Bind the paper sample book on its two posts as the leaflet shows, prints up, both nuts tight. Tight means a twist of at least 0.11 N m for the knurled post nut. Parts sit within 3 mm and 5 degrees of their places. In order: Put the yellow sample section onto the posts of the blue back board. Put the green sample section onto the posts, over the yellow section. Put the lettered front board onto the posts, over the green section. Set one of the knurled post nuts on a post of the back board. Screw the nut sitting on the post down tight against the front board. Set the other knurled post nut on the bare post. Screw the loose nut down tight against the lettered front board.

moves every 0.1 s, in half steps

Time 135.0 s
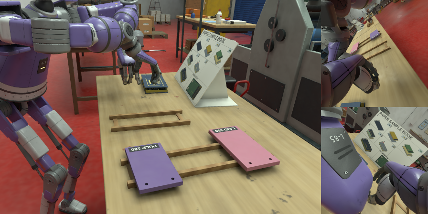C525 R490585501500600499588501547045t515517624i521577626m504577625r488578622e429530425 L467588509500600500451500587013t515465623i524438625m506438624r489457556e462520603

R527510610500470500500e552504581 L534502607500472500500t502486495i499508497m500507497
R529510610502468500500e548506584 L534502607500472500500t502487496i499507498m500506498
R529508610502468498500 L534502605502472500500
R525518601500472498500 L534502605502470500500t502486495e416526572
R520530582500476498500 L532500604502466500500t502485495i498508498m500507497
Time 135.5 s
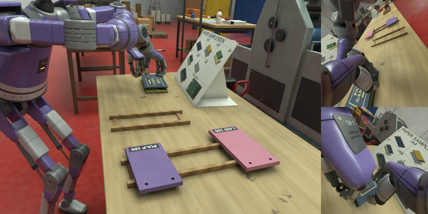C525 R497588529500600499571501570045t515517624i521577626m504577625r488578622e441533448 L476589537500600500430500571013t515465623i524437625m506437625r489457556e441527627

R514540555500484498500 L531500600502464500500t502484494i498509497m500508496
R506538523 L527502585502464500500
R503532505502498500500 L525502573500462498500t502486495i499508497m500507497
R500522498 L519502560500460498500t502487496i499507498m500506498
R500514498 L515500547502462500500
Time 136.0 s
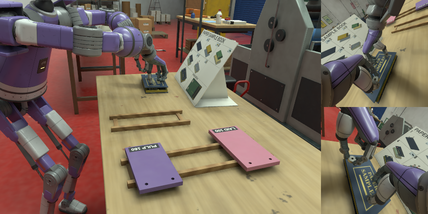C525 R498597537500600500566500575045t515517624i521577626m504577625r488578622e443539456 L482589559500600499410501543013t516465623i524438625m506438624r489457556e424534636

R500510498 L511502534502462500500
R500512498 L508502526502462500500t501487495
L506502515500462500500
Rt500500501 L504502511500462500500
L504502511500462500500t501489497m500506498
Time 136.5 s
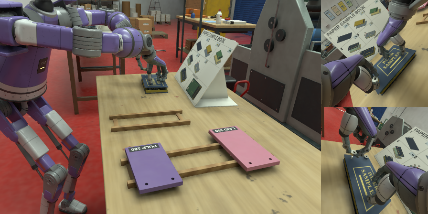C525 R499597537500600501566499575045t515516624i521576625m504576625r488578622e443539456 L484590565500600500400500510013t515465623i524437625m506437625r489457556e425533636

Rt499500501 L504502511502462500500t501488496
L505504509502464500500
Ri499502500 L503508507500470500500
L503516505500482500500
L502518502500492500500
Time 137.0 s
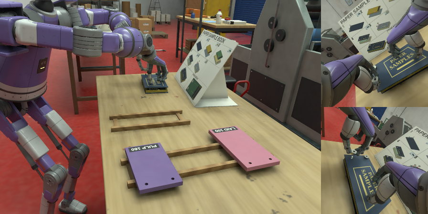C525 R498597537500600500566500575045t515517625i521576625m504577625r488578622e443539456 L484592568500600500402500481013t515465623i524437625m506437625r489457556e432532633

L500510500502498500500
Ri500502500 Lt502489497
L502500500500500500500
Ri501502500m501501500
hold
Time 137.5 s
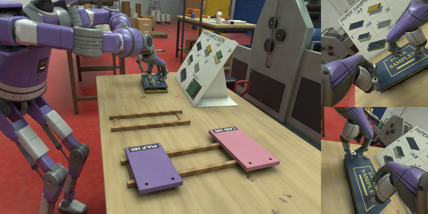C525 R498597537500600500566500575045t515517625i521577625m504577625r488578622e443539456 L484593568500600500402500480013t515466624i524438625m506438625r489457556e432532633

Ri501501500
Lt501489496i499506498m500504498
hold
L502502500t501490496i499505498
Ri500499500m499500500 Lt501490497i498506498
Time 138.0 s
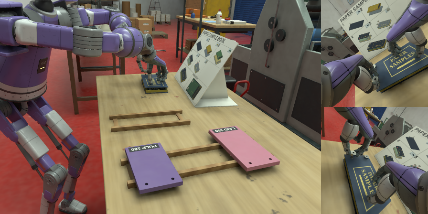C525 R498597537500600500566500575046t515517625i521578625m505577625r488578622e443539456 L485593568500600500402500480013t515466623i524437625m506437625r489457556e432532633

L502500500t502488496i498507498m500506498
Rt500499499 Lt502486495i498508497m500507497
L502500500t502485495
Rm500500501 L502506500t502484495i499509497m500508497
L502510500
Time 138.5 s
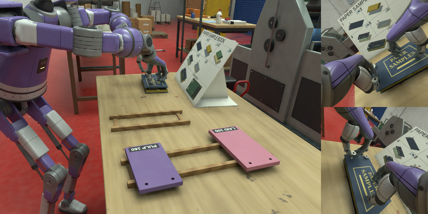C525 R499597537500600501566499575046t515516624i521577625m504576625r488578622e443539456 L485594568500600500402500480013t515465623i523438625m505438624r489457556e432532633

L502510500t502484494
Rt500501501i499499501m500501501 L502510500
L502510500
L500510500t501486495
hold
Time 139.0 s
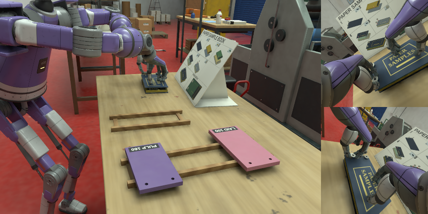C525 R498597537500600501566499576045t515516624i521577626m504576626r488578622e443539456 L485596568500600500402500480012t515465623i524437625m505438625r489457556e433532632

hold
hold
Ri500500499 L502502502498512500500
Rt500501500m501502500 L502502502498528500500
L500502502500558502500t501487496i498508498m501506498
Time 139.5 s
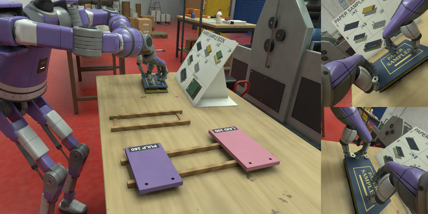C525 R498597537500600500566500575045t515517624i521577625m504577625r488578622e443539456 L485596568500600500400500495012t516465623i524438625m505439624r489457556e429533634

L500502502502584502500t501485495i498509498
L499502504500592500500t501482494i498510497m500508497
L499502504500588500500t502481493i498512496m500509496
L501502504500584502500t501482493i498512496
Rm500501500 L502502502500582502500t501484494i498512496
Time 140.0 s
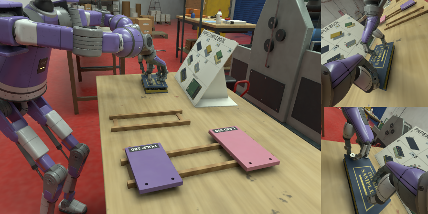C525 R498597537500600500566500575045t515517624i521577625m505577625r488578622e443539456 L485596569500600501427499568012t516464623i524437625m506438625r489457556e417535639

L502502502498580500500t501485495i498511497m500508497
L502502502498586500500
Rm499500501 L502502502500588502500t501486495i498510497m500507497
L502502502502594502500t501487495
Ri500500501 L502502500500600502500t500488496i498510497
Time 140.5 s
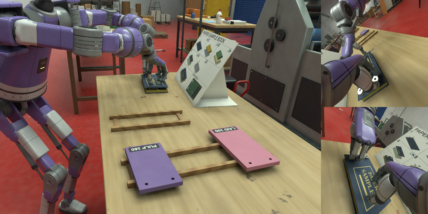C525 R498597537500600500566500575045t515517624i521577625m504577625r488578622e443539456 L486596569501600500498500600012t516464623i524437625m506437625r489457556e427533635

L504502501500606502500t501489496m500507497e586482453
L502502500500608500500i498509497
L502502500502604500500e583484438
L502502500502602500500
Ri500501499 L504502499502604500500t502486495m500507497
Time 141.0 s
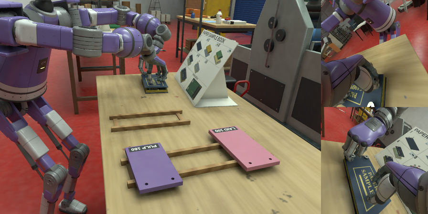C525 R498597537500600501566499575045t515517624i521577626m504577626r488578622e443539456 L486596569500600499581500559013t515465623i523438625m506438625r489457556e449530621

L502502498502602500500t502484494i499509497m500508497e559488434
L502502498502604500500t502490497i499507498m501505498
L502502498500606500500e539480445
L500502498500606500500t502489497
L500500498500602500500t502488496m500506498
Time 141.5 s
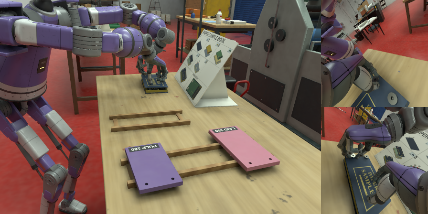C525 R498597537500600500566500576045t515517624i521577625m504577625r488578622e443539456 L486596568500600500595500467013t515466624i523438625m506438624r489457556e461527606

L502500498500576500500t502485495i499508498
L502502500500536500500t503484494i499509497m500507497
Lt502483494m500508497
Lt503484494
Lt502485495i498507498m500507498
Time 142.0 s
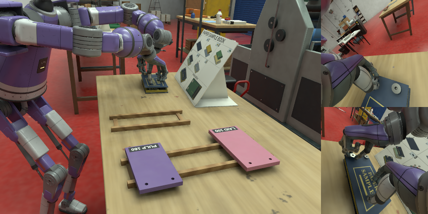C525 R498597537500600500566500576045t515517624i521577625m504577625r488578622e443539456 L486596568500600500583500444012t515466624i524439625m506438625r489457556e462526604

L500502500500496500500t501493498i499504499m500503499
L500502502500492500500t501500500i500499500m500500499
Rt499500501i500499501 L498502502500464500500t500501500m500499500e495498509
L498502502500422500500t500501500i500498500m500498500
L500502502500394500500t501501500i500498500m500497500e478506535
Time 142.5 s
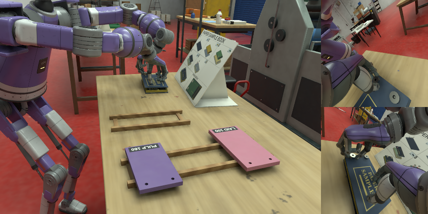C525 R498597537500600500566500575045t515517625i521577626m504577626r488578622e443539456 L486596568500600500598500479017t513469624i524437625m506436625r489457556e461527606

Rm501500500 L502502502500386500500t501502500i500497500m500496500
Rt499499500 L502500500500388500500t502505500i500496500m500496500r500502504
L500500500498386500500t502506500i500496500m500497501r500501505e450506563
Rt499499499i500500499 L502500500498386500500t501504500r501501505
L502500500498388500500t500502500r501501506
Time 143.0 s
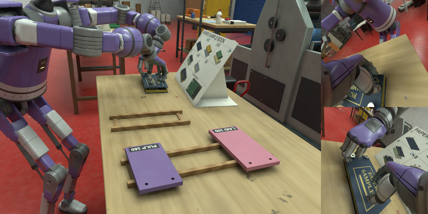C525 R498597537500600500566500575045t515517624i521576625m505577625r488578622e443539456 L486596568500600501568499573028t516475624i524432625m506432625r490459561e449529620

L500500500498388500500
Rm499500500 L500500500498386500500r500501504
L502498498498390500500
L500498498498394500500
L500500500500400500500
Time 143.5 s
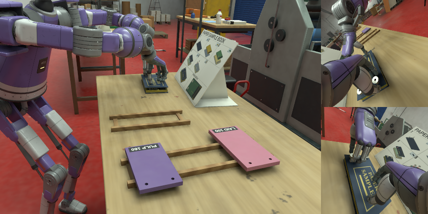C525 R498597537500600500566500576045t514516624i521576625m504577625r488578622e443539456 L486596568499600501475499597029t515475624i524432625m506432625r490460566e428533635

Rt500500501i500500501 L500500500500408498500
L500500498498414498500e459512514
L500500498498418500500
Ri500501500 L502500500500418500500
L504500501500414500500
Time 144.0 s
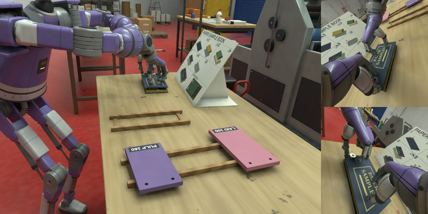C525 R498597537500600500566500575045t515517625i521576625m504577625r488578622e443540456 L485596568499600501414499551029t515475624i524432625m506432625r490460566e418535638

L504500499500408500500
L504498499498404498500
Re498506498 L504498499500398498500e583480462
Rt501499500 L502500498500390500500
L504500501502388500500e615468425
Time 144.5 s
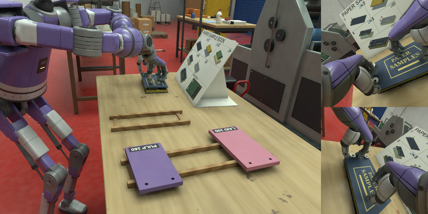C525 R498597537500600500566500575045t515517625i521577625m504577625r488578622e443540456 L486596568500600499407499463029t515475624i524432625m506432625r490460566e435532631

L502504500502388500500
L504500501502386500500e592484415
L500502500502390502500
L500500500502420502500
L500500500502464502500
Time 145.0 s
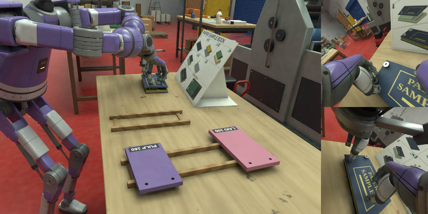C525 R498597537500600500566500576045t515517624i521577625m504577625r488578622e443540456 L486596568501600500469500405029t515475624i524432625m506432625r490460566e456529613

Rm501500500
hold
Lt500499500m500501500
Lt500496500i499504500m500505500
Rm499500500 Lm500505500
Lt500496500i500504500m500505500
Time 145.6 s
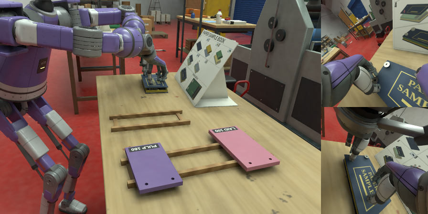C525 R498597537500600500566500576045t515517624i521577625m504577625r488578622e443540456 L486596568500600500469500405021t515472624i523435625m506436625r490460566e457529612

Lt500496500i500504500m500504500
Li500504500
Rt500499500 Lt500496500
Lt500494498m500504498
Lt501487496i499505498m500507497r500500497
Rm501500500 Lt501484494i499507497m500509496
Lt501485495r500500497
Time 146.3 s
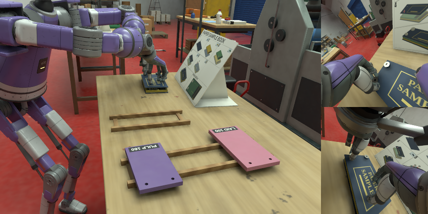C525 R498597537500600500566500576045t515517624i521577625m504577625r488578622e443540456 L486596568500600500469500405014t515468624i524439625m506439625r490460564e457529612

L502500500500532500500t501484495i499507498m499509496r500500497
L502500500500576500500t502484495r500500497e463492545
L502500500500604500500t502483494m499509496
Rm499500500 L502500500500614500500t501480493i499507497m500509496r500499497
L502500500500616500500m500509496
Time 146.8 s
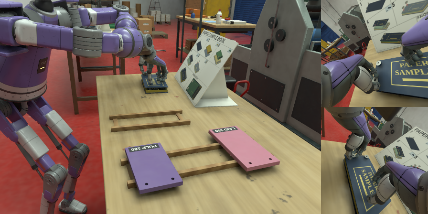C525 R498597537500600500566500575045t515517624i521577625m504577625r488578622e443540456 L486596568499600500417500444012t517468624i524440624m505441625r490460560e445530624

L502500500500614500500t500481494i499507498r500499497
L502500500498608500500
Ri500501500 L502500500498602500500
Ri500501501 L502502500498596500500t499484495i498506498m500508497r500499499
L502502500498586500500t499486495i498505498m500507497
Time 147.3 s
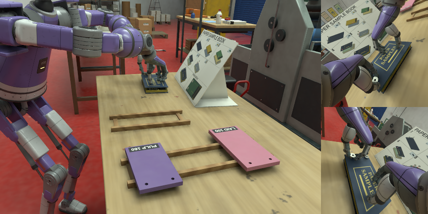C525 R498597537500600500566500575045t515517624i521577625m504577625r488578622e443540456 L485596568499600501407499536012t517467624i524440625m505440625r490458557e421535638

L502500500498584500500t499487496m500506498r500499499
Ri500502500 L502502500500584500500t498488496i499504499r500499499
L502502500500582500500
L502502500500584500500
L502502500500590500500
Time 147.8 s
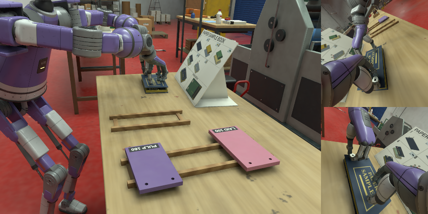C525 R498597537500600501566499575045t515517624i521577625m504577625r488578622e443540456 L486596568500600500456500590013t517468624i523439625m505440625r490457556e422534637

L502500498500600500500
Rt500499501e500504500 L502500498500608500500t497489497e581478458
L502502498500614500500
L502500498502616500500
L500502498502614502500
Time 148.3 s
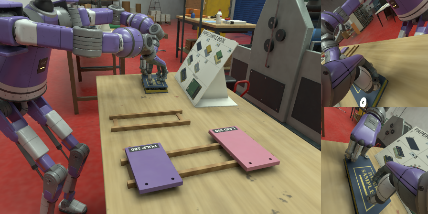C525 R498597537500600500566500575045t515517625i521577626m504577625r488578622e443540456 L486596568501600499549500587013t516468624i523439625m505441625r490457556e442530626

L500500498502616502500t497490497m501505498e580484426
L500500498502616500500i500504499m501504498
L500500498504614501500t496491497i500503499
L500500500504616501500e548488437
L500500500502614500500
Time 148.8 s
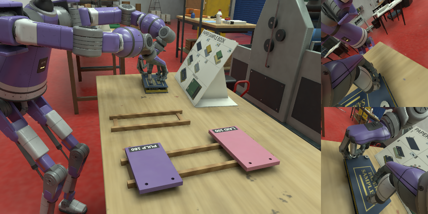C525 R499597537500600500566500575045t515517625i521577625m504577625r488578622e443539456 L486596568500600499600500503014t516468624i524439625m506440625r490457556e458527610

Rt500499500 L500500500502616500500
L500500498504586501500e517486470
L500500498504542499500t498490497i499504499m500505498
L500500500502512498500t498489497
Li499505498m500506498
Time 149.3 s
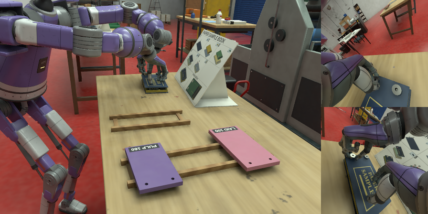C525 R498597537500600500566500575045t515517625i521577625m504577625r488578622e443539456 L486596568500600499584499446013t515468624i524439625m507440625r490457556e462525604

hold
Rt501499499 L498500500502498500500t499495498i499502499m500503499
L498500502502494500500t501500500i500500501m500500499
L498500502502466500500t500501500i500499501m500499500
L498500502502424500500t500501500i500498500m500498500
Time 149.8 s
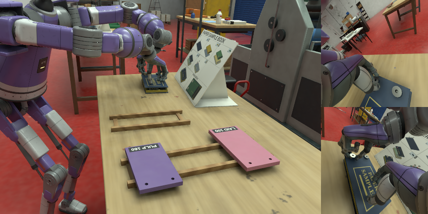C525 R499597537500600501566499576046t515516624i521577625m504577625r488578622e443540456 L486596568500600500589500455016t515470624i524438626m507439625r490457556e461526605

L500502502500398500500t500501499i500497499m500497500
Rt500499501 L502500502500388500500t500502499i500496499m500496500e468510548
Rm501500500 L502500502500386500500t501502499i500496500m500496500
Rt500500501 L500500502500386500500t501502500e447506565
L500500502500388500500t500501501m500497500r500502504
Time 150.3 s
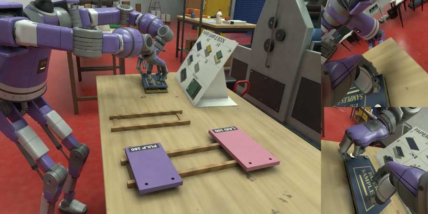C525 R499597537500600501566499575045t515517624i521577625m504577625r488578622e443540456 L485596568501600500587499550024t515473623i524433625m507434625r490457556e452529617

L502500502500388500500r500501505
Rm499500500 L502500502498388500500r500501505e421510567
L500500502498388500500r500501506
L500500500498390500500r500501505
L500502500500392500500r500501504
